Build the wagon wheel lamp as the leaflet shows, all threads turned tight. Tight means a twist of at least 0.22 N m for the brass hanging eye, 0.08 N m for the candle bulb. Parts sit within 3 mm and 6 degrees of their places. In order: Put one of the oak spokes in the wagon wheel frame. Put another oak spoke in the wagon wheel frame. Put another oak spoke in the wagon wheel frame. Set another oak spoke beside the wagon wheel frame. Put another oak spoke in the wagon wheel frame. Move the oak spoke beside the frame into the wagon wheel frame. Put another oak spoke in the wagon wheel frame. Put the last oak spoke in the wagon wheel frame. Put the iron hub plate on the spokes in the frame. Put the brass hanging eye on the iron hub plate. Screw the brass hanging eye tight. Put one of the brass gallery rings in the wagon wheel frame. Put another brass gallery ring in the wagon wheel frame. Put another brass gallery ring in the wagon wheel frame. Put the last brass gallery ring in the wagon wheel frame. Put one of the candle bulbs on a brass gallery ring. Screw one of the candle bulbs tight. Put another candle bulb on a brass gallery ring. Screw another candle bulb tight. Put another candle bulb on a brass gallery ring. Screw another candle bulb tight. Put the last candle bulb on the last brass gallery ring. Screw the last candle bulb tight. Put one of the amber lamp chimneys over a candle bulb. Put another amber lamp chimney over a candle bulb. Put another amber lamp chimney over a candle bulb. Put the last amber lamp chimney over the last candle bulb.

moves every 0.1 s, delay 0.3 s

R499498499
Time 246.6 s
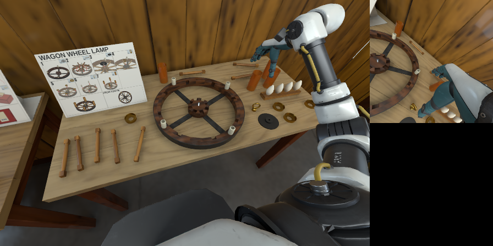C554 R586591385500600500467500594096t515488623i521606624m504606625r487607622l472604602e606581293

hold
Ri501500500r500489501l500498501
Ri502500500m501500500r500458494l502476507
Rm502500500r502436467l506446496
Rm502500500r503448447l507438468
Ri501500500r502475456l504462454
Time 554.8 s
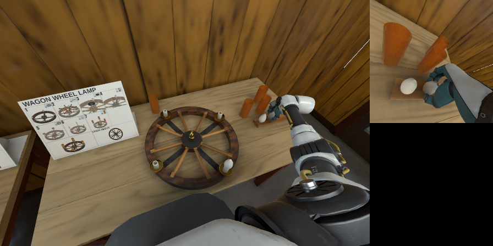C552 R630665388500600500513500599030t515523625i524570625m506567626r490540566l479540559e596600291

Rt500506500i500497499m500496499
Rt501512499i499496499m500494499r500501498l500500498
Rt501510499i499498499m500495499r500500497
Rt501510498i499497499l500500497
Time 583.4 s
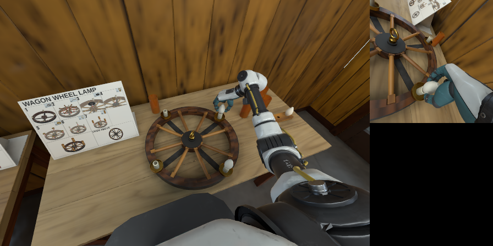C552 R556649387500600503413499549027t514525624i524567625m506566625r490540565l479539558e578610295

R499498500500552502500t502514497r500500497l500500498
R499498500500554501500
R499498500500557501500m500493497r500501497l500500498
R500498500500558501500
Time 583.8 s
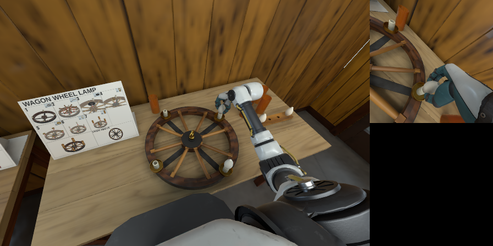C552 R556650387499600502464497593026t515525624i524567625m506565625r490540561l479540555e574619286

R500498499500559501500r500501498l500501498
R499498499499559501500
R499498500499558501500
R499498500499557501500m500494498r500501499l500501499
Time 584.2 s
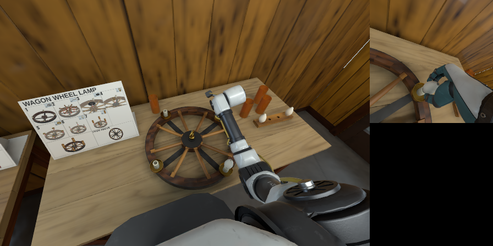C552 R556650387498600503540498592026t515525624i524567625m506565625r490541558l479540553e555624287

R499498499499558501500
R499498499498556501500
R499498499498553501500r499501499
R499497499498542500500
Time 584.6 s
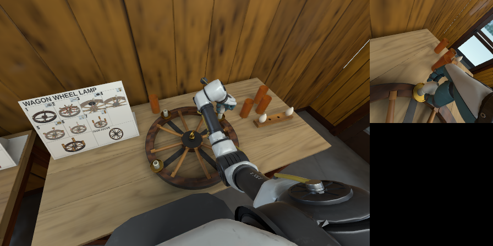C552 R556650387498600504589500545026t514524625i524566625m506565625r490541557l478541552e543619295

R500497498499522500500t504516496r500501499
hold
hold
R500497499499497500500t504512497i499496499m500495498
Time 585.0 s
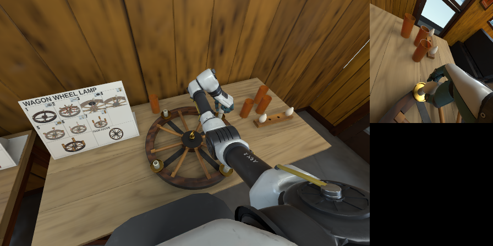C552 R556650387499600503596501473026t513525624i524566625m506565625r490542556l478542551e535603311

R500497499499492500500t501504500i500499500m500498500
R500497500500476499500t499499500i500501500m500501500
R500497500500460499500t499497500i500503500m500504500
R500498499500448499500t500496500i500505500m500505500
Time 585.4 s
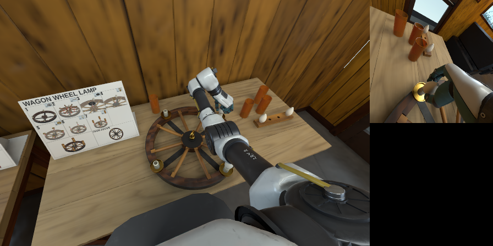C552 R556650387499600503596502474026t514524624i524567625m506565625r490543556l478542551e535604310

R500498499500444498500i500505500m500507500r500498504l501498502
R499498499501444498500t501498499m500505500r500499504l500499503
R498498499501443498500t501500500m500502500r500498507l501498506
R499497499501443498500t501501500
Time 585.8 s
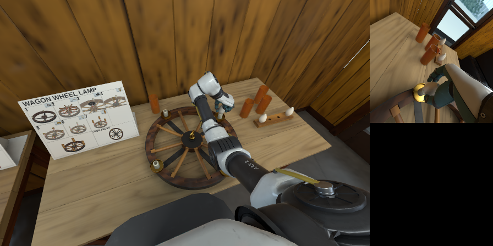C552 R557650387499600503598501519033t513521625i524569625m506569625r490543556l478542551e539614301

R499498500501443499500r500499504l500500503
R499498500500444499500t501501500l500500502
R498498500500443499500r500500502l500500502
R498497499501444499500
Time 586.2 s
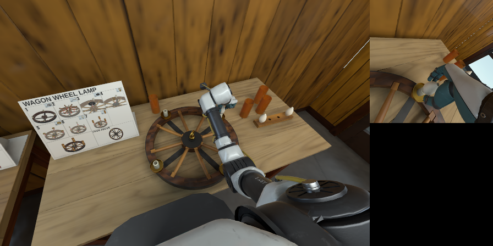C552 R556650387500600503548498588038t514520625i524572625m506573625r490540563l479539557e557624286

R498498499501445499500r500500502
R499498499500446499500
R499497499500448500500
R499497499500449500500
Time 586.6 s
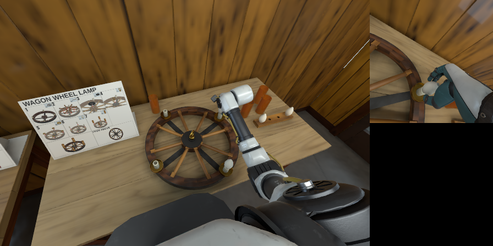C552 R556650387500600503482497598037t515521625i524572625m506573625r490540565l479539559e572621285

R499497499500448499500
R498497499500456500500
R498497499500474500500
hold
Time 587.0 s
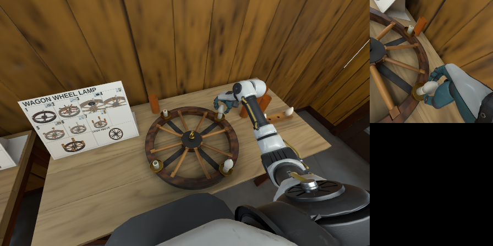C552 R556650387500600504416498554037t515521625i524572625m506573625r490540566l479539559e577609298

hold
hold
R499498498499503500500t500504500i500497500m500496500
R499498499499509501500t500506500i500496500m500495500
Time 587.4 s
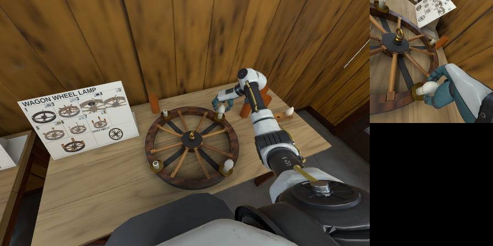C552 R555649387499600504403499524037t515521625i524572625m506573625r490540566l479539559e574605303

R499498499500524501500i500496500m500495500
R500498499500540501500t500500499i500496500m500495500
R499498498500549501500t500499500i500496500m500495500
R499498499500552502500i500501500m500495500
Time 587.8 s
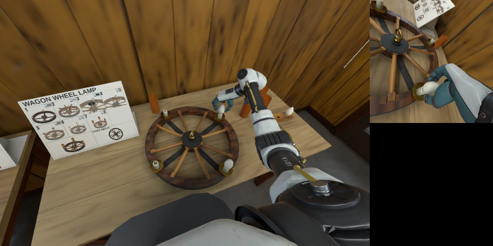C552 R555649387499600503404498529033t515522625i524570625m506570625r490540566l479539559e575606303

R499498499500552502500t501505500i500498500m500498499
R500499499500553502500t502513497i499496498m500495497r500500498l500500498
R500499499500555501500t502519495i499492498m500492496r500500497
R500498499500556501500t502519495i499492498m499491496l501500497
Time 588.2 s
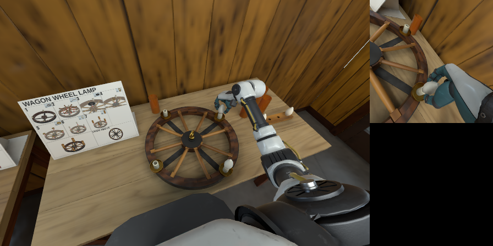C552 R555649387499600503446497584030t514522625i524568625m506566626r490540566l479539559e577617288

R499498499499556501500r500500497
R499498500499557501500i499492498m499491497r500500497l501501498
R500498500499557501500l501500498
R500498499499558501500r500500497l500500498
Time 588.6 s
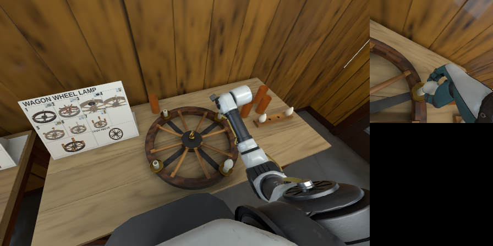C552 R556650387498600503518497598026t515525624i524567625m506566625r490540563l479539557e561624285

R499498499499557501500
R499498499499558501500r500500497l500500498
R499498499498556501500
R499498499498553501500
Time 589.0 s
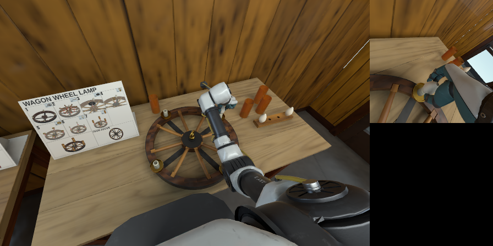C552 R557650387498600503576499565026t515524624i524566625m506565625r491540561l479540555e548622291

R499497498499545501500t502519495r499501499l500501498
R499497498499527500500
hold
R500497499499502501500t503519495r500501499l500501499
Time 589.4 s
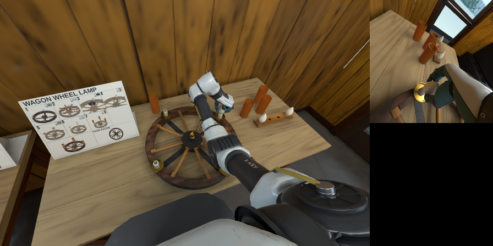C552 R556650387499600504599501487026t513524624i524566625m506565625r491540558l479540553e536605309

hold
hold
R500497499500497500500t503517496i499494499m500493498r500501499
R500497499500492500500t501508499i500497500m500497499
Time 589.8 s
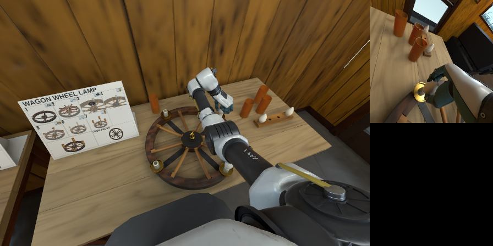C552 R556650387499600503596501471026t513524624i524566625m506565625r490541557l478541551e535602312

R500498499501477500500t500499500i500501500m500501500r500500501
R500498500501463499500t500498500i500502500m500503500r500499501
R500498499501454499500t500496500i500505500m500504500
R499498499500452498500i500504500m500504500
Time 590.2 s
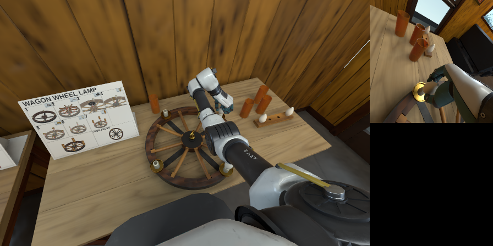C552 R557650387499600503598501479027t514523625i524566625m506565625r490542556l478542551e536606308

R499498498500452498500t500497500
R499498499501456498500t500499500m500502500l500500501
R499498499501471499500t501501500i500501500m500503500r500499504l500499503
hold
